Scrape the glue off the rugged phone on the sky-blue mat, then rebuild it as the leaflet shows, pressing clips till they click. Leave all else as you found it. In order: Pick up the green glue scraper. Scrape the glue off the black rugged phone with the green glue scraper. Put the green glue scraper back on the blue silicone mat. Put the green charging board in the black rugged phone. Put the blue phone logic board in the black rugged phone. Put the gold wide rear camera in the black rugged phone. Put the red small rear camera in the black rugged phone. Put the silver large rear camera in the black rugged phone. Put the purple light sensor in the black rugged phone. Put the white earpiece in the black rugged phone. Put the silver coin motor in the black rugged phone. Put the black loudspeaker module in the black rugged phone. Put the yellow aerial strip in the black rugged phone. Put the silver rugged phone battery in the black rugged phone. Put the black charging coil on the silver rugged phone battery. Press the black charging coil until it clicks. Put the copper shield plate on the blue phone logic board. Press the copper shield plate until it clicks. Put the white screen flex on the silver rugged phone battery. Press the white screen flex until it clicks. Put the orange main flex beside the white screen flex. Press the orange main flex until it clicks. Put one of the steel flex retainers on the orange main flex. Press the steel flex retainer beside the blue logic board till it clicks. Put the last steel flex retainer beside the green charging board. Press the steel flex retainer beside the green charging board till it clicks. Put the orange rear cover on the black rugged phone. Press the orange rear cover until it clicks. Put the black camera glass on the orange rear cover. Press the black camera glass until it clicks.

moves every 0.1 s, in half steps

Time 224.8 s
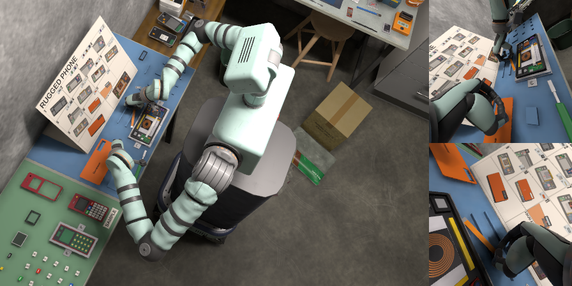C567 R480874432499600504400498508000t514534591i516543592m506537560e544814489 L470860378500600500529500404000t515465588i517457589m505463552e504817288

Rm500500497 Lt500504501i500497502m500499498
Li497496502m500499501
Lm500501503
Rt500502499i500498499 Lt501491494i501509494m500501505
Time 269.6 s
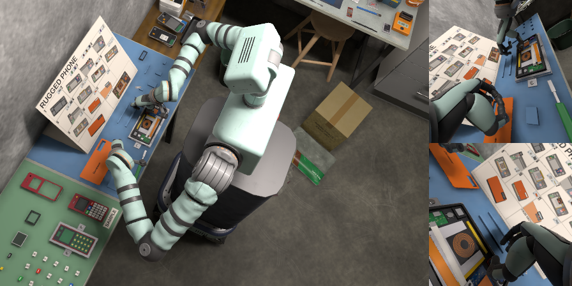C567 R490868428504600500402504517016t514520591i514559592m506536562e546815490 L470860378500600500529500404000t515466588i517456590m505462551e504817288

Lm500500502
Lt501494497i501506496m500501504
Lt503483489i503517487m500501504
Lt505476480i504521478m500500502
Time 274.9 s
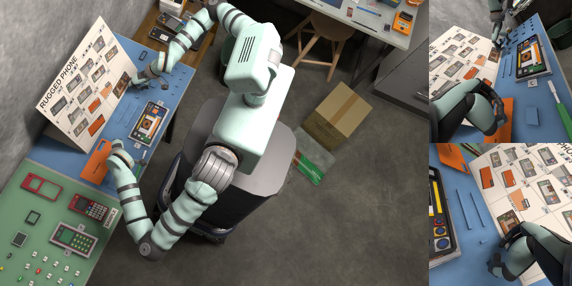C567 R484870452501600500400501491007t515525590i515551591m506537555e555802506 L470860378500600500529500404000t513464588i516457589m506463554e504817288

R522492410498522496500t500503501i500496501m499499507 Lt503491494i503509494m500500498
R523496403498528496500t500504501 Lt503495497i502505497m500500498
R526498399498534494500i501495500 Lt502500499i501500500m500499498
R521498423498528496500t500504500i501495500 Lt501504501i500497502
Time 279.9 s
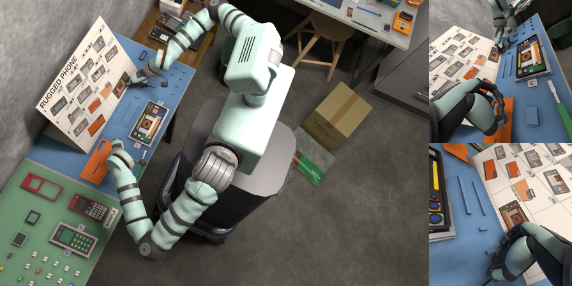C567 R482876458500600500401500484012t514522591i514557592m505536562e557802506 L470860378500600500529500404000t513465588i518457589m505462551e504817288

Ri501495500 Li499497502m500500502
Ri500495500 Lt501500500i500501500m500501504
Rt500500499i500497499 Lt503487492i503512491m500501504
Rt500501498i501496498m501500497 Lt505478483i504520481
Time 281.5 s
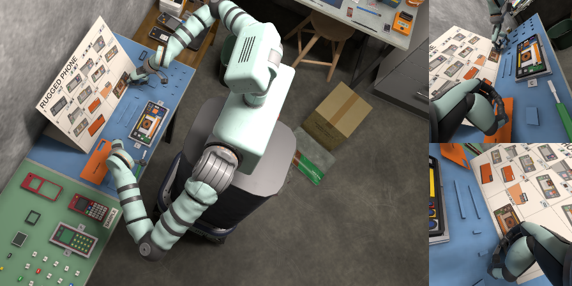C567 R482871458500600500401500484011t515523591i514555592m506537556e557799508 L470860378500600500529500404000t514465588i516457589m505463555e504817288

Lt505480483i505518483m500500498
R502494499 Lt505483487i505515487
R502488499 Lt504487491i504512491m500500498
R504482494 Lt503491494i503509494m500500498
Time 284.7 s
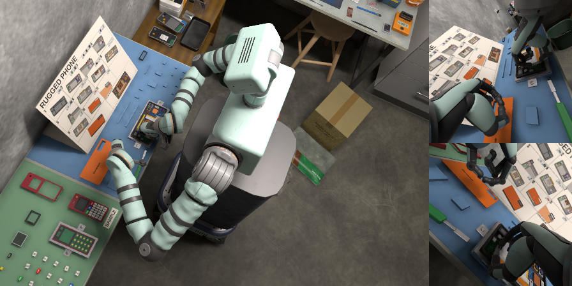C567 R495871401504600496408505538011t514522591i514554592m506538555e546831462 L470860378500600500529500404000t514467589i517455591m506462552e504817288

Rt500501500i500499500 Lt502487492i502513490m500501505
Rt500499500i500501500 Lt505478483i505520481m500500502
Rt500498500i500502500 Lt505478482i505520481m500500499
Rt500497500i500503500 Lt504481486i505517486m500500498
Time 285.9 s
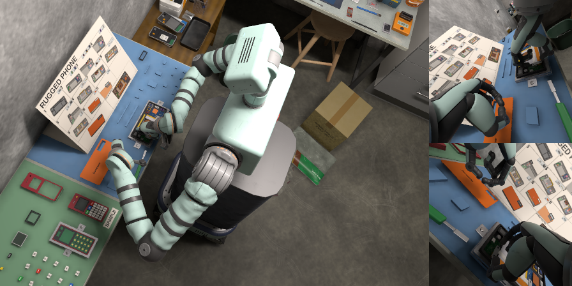C567 R495870401504600496408505538016t514519590i514559591m506537562e546831462 L470860378500600500529500404000t514467588i518455591m506462553e504817288

R502488499503500503500 Lt504481488i504517486
R502488499504502505500 Lt505476480i503521479m500500501
R503496501505502507500e495498493 Lt505480483i501516485m500500498
R503500501504502505500 Lt505484487i504515487
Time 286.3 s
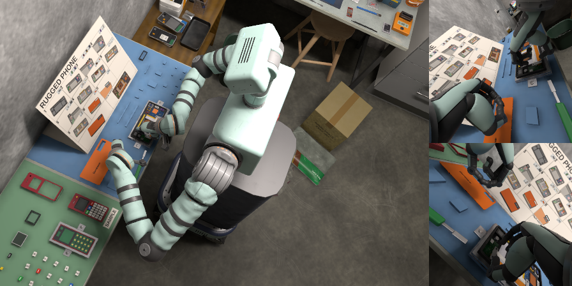C567 R495869401501600499408501539016t514519590i514559591m506537562e546831461 L470860378500600500529500404000t512464588i517457589m506463554e504817288

R501500502503500503500 Lt505488490i504512490m500500498
Lt504492494i503508494m500500498
Lt503496497i502504497m500500498
Lt502500500i501500500m500499498
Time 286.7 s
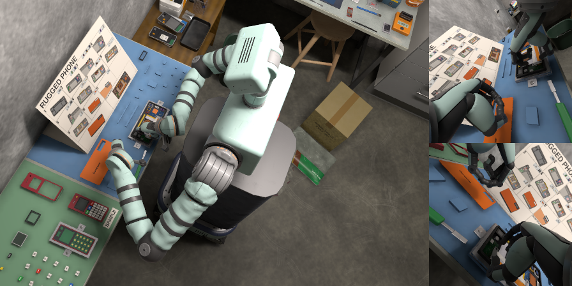C567 R495869401500600500408500539016t514519590i514559591m506537562e545831461 L470860378500600500529500404000t513465588i518458589m506463551e504817288

Rt501504500i500496500 Lt502504501i500497502
Rt501505500i500495500 Lm500500502
Lt501500499i500500499m500501504
Ri500495500 Lt503487492i503512491m500501505
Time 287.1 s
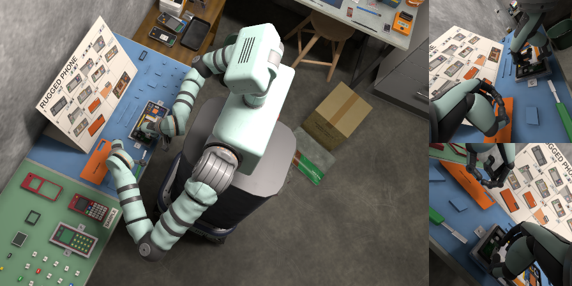C567 R495869401500600500408500539010t514524590i515554591m506537562e545831461 L470860378500600500529500404000t514467588i517456590m506463554e504817288

Rt500502500i500495500 Lt505478483i505520481m500500503
Rt500502500i500495500 Lt505478482i506520481m500499499
Rt500502500i500495500 Lt504481486i505517486m500500498
Rt500503500i500495500 Lt503485489i504514489m500500498
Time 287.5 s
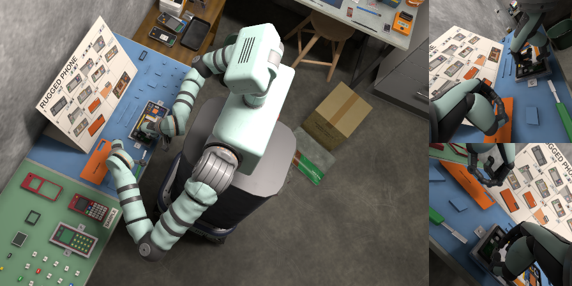C567 R495869401500600500408500539005t514526590i515549592m506537562e545831461 L470860378500600500529500404000t514465588i516457590m506463554e504817288

Rt500503500i500495500 Lt502489492i503510492m500500498
Rt500503500i501495500 Lt501493495i502507495m500500498
Rt500504500 Lt501498498i502502498m500500498
Rt500504500 Lt500502501i501498501m500499498
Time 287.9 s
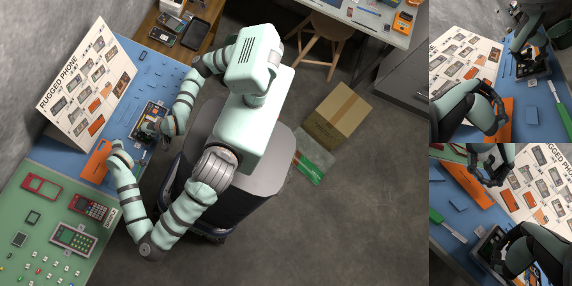C567 R495869401500600500408500539000t515530591i516543592m506537562e545831461 L470860378500600500529500404000t514465588i517457589m506463551e504817288

Rt500504500 Lt500503501i501497502m500499500
Rt500504500i500499500 Lm500500503
Rt500505500 Lt501493496i500507496m500501505
R503500501t500502499i500497499 Lt503482488i503517486
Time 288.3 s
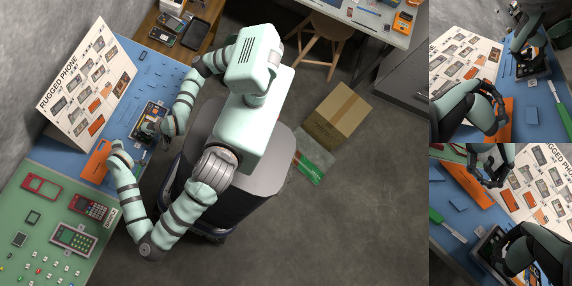C567 R495870401500600500408500539000t514534591i516543592m506537562e545831461 L470860378500600500529500404000t514466588i518457590m506463555e504817288

R503502501500502500500t500502498i500496498m500500498 Lt506476480i505521478m500500501
R503502501t501502498m500500497 Lt505479483i504518483m500500498
R503504501i501497498 Lt504483487i504515487
R503508501m500500497 Lt504487491i504512491m500500498
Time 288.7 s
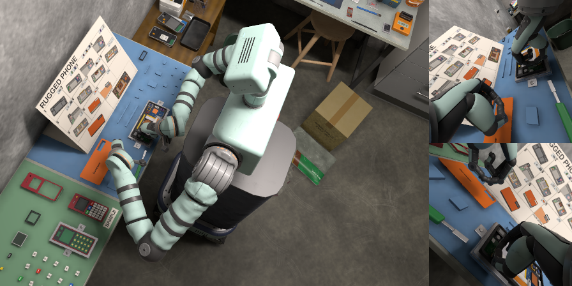C567 R495871401500600500408500540000t515533591i516542592m506537560e546831461 L470860378500600500529500404000t513465588i516457590m506463553e504817288

R503508501 Lt503491494i503508494m500500498
R503510501t501505497i501496497 Lt502496497i502504497m500500498
R503514501t503516490i503486489 Lt501500499i501500500m500500498
R503518501t505524482i505479481m500500499 Lt500503501i500497502m500499499
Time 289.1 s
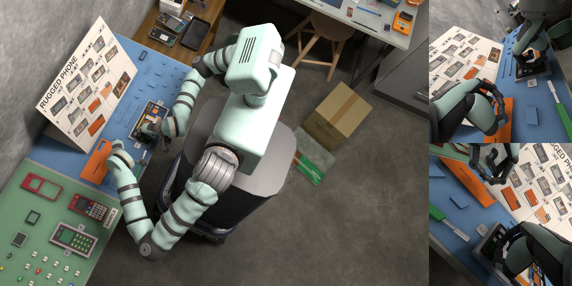C567 R495872401499600500408499540000t514534589i517541590m506537558e546831461 L471860378500600500529500404000t514465588i518457589m506463551e504817288

R503518501t506526479i505477478m500500497 Lt500503501m500499502
Lt501500500i500500499m500500504
R503516503 Lt503487492i503512491m500501504
R503508503m500500498 Lt505478483i505520481
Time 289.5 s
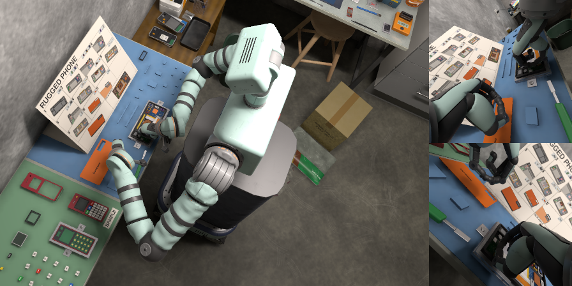C567 R495872401499600500408499539000t514534589i517542590m506537555e545831461 L471860378500600500529500404000t514465587i516457589m506463555e504817288

R503498503 Lt505478482i506520482m500500499
R503490503m500501498 Lt504481486i505517486m500500498
R503484503t506526478e496496502 Lt503485489i504514489m500500498
Rt504518488i504485487m499500500 Lt502489492i503510492m500500498
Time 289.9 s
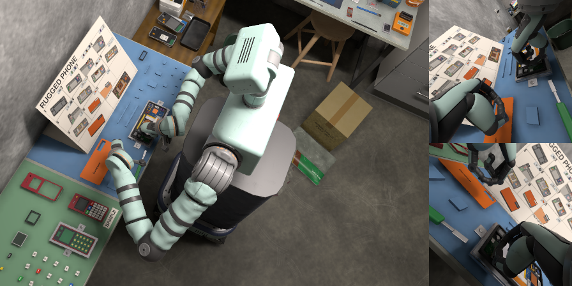C567 R495870401500600500408500540000t514535590i516541591m506538553e546832461 L470860378500600500529500404000t514465588i516457590m506463553e504817288

Rt503515490i503487490m500499502 Lt501493495i502507495m500500498
Rt503514491i503488491 Lt501498498i502502498m500500498
Rt504517488i504486488m500500502 Lt500503500i501498501m500499498
Rt504520485i504483485 Lt500503501i501497502m500499500
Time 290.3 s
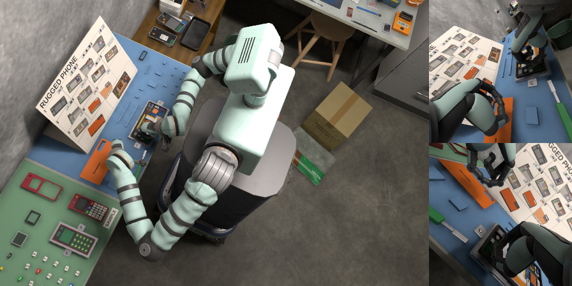C567 R495870401500600500408500540000t514535590i516541591m506537555e545831461 L470860378500600500529500404000t514466588i518456590m506463551e504817288

Rt505520484i505483484 Lt500503501m500500503
Rt504517487i504486487m500500498 Lt502491495i502509494m500501505
Rt503514490i503488490 Lt504480486i504519484
Rt503511492i503491492m500500498 Lt505477480i506520479m500500501
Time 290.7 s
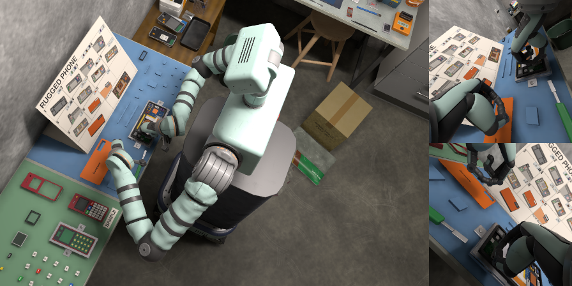C567 R495870401500600500408500540000t514535590i516542591m505537553e545831461 L470860378500600500529500404000t515465588i516457589m506463555e504817288

Rt502509493i502493493m500500498 Lt504480484i505517484m500500498
Rt502506495i502495495m500500498 Lt503484488i504514488
Rt501501498i501500499m500501498 Lt502487491i504511492
Rt501499499i501502500 Lt501495500i501504503m499502507
Rt501499499m500500502 Lt498513514i498482516m498496531
Rm500499504 Lt498538517i499458515m497470548
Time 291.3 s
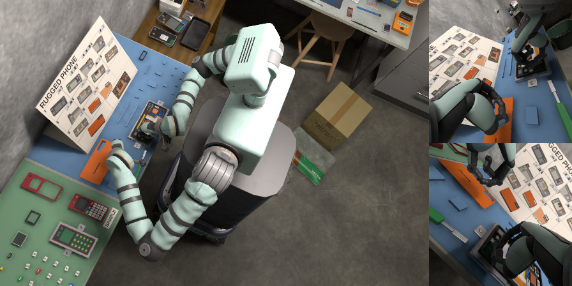C567 R495870401500600500408500540000t514534589i517544591m505538551e545831461 L470860378500600500529500404000t515465590i516457593m505465558e504817288

Rm500499504 Lt498543510i501458507m498449541
Ri500499500m500500503 Lt499532500i503473498m499457520
Rt500501500m500500502 Lt500517496i503488497
Rm500500502 Lt502508498m501488500
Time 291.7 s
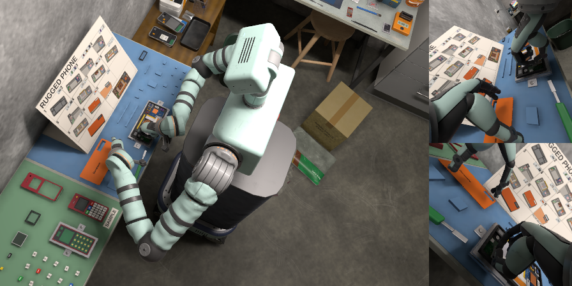C567 R495870401500600500408500540000t514533589i517544591m505537556e545831461 L470860378500600500529500404080t513508603i517411604m503418605e504817288

Ri500499500 Lt501504499m500492500
Rt501506498i501495497 Lt499501500
Rt503516490i503485489 Li500501500
Rt504518487i503484486m500500498 Lm500499500
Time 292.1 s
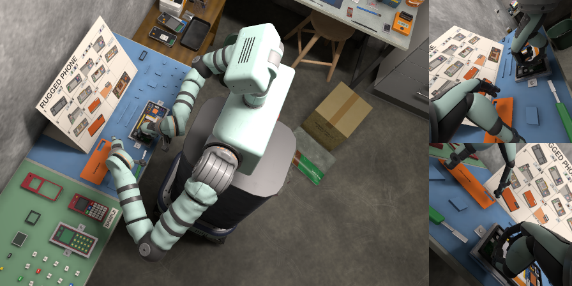C567 R495870401500600500408500540000t514535589i518543590m505537557e545831461 L470860378500600500529500404080t513512603i518409604m503411605e504817288

R503492501t503513491i502488491 L503496501500506500500t500499500
R503484501t503508494i503492494m500500498 L500496500500516500500
R502472510500496500500t502504497i502496497m500500498 L497498499500532500500t500499501i500500501
R506458524500492500500t501499500i501501500m500500498 L495498498500548500500
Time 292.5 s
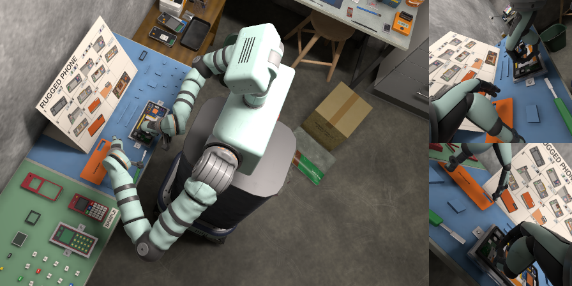C567 R495868401500600500408500539000t513535588i516542590m505537555e546831461 L470860378500600500520500402080t513511603i518410604m503410605e502815288

R511458550500484500500t501498501i501502501m500500498 L491496500500562500500
R515468574500476500500m500501500e505464596 L487496499500568500500
R516480591500468500500m500500502e508440625 L484496498500570500500
R518492601499460498500t503512493i502489492m500500503e522422636 L481496497500570500500
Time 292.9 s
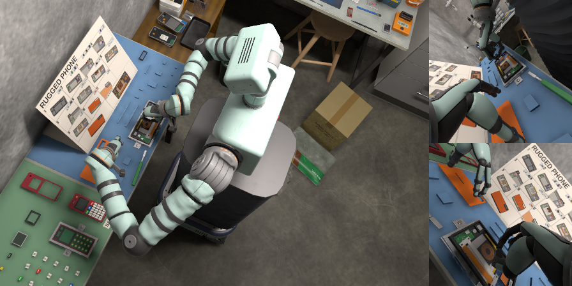C567 R498860413499600500403499525000t514533589i518544591m505538553e548824481 L467860377500600500474500404080t513511603i518412605m503410605e491808293

R519498605499450498500t505521483i504481482e540406637 L479496496500572500500
R521498604500444500500t506524479i506478478m500500499e557396626 L476496495500572500500
R519496605500444500500t505521483i506481482m500500498 L476496495499572503500
R519496605499450498500t504517487i505485487m500500498 L476496495499570503500
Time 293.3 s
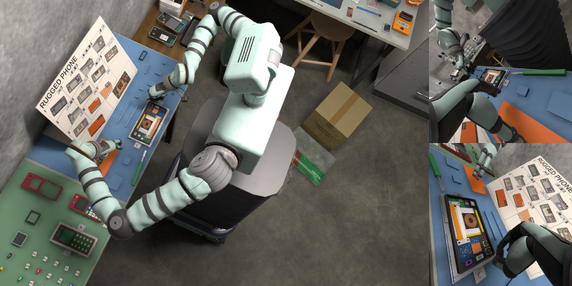C567 R502860436500600500401500488000t514535588i516542590m506537555e560803508 L462860376501600501428501431080t513511603i518413605m503410605e480801304

R518498601499458498500t503513491i504488491m500500498 L473496494500570500500
R516498591500466500500t502508494i503492494m500500498 L476498495500572500500
R513496571500476500500t501504497i502496497m500500498 L481504495501572502500
R509496546500486500500t500499500i501501500m500500498 L483512496499570503500
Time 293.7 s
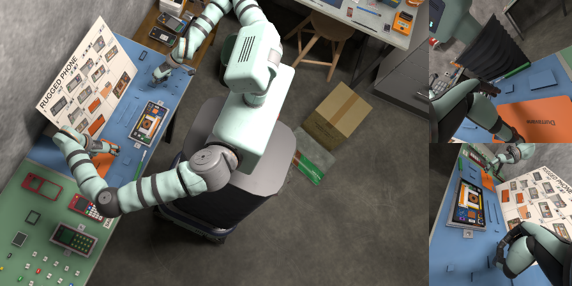C567 R505860458500600500409500458000t514535588i517543590m506537552e572786518 L456860375501600501401501485080t513511603i518413605m503410605e472794318

R504498524500494500500t500497501i500502501m500501499 L488522497499568503500
Ri499502501m500500502 L490530498501566502500
Rt500499500m500500504 L493528499501554502500
Rt502512492i502489492m500499505 L497520497500536500500
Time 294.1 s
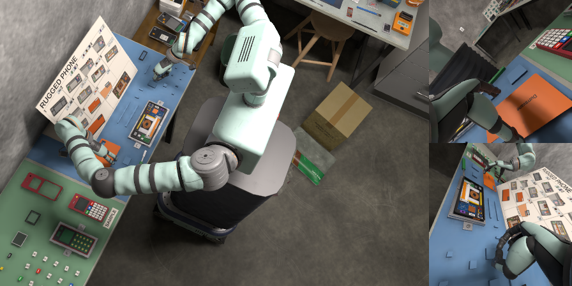C567 R506860461500600500411500455000t514533589i517545591m506537553e573783519 L453867375501600501405500531080t513511603i518413605m503410605e468792331

Rt504522484i504481483m500500503 L501510497498520501500
Rt506523480i506479479m500500499
Rt505520484i506482483
Rt504516487i505485487m500500498
